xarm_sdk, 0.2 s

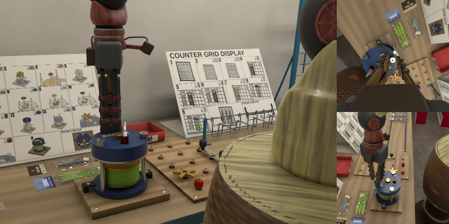R 468 -149 152, 0 0 -100, 46 -89 0, 22. Camera 84 472 385, 36 -89 -28, -93 -38 2
arm.set_servo_cartesian([468.2, -149.0, 152.1, 179.9, -0.1, 27.2])
arm.set_gripper_position(140)

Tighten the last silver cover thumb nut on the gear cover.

arm.set_servo_cartesian([468.1, -148.5, 152.5, 180.1, -0.1, 56.6])
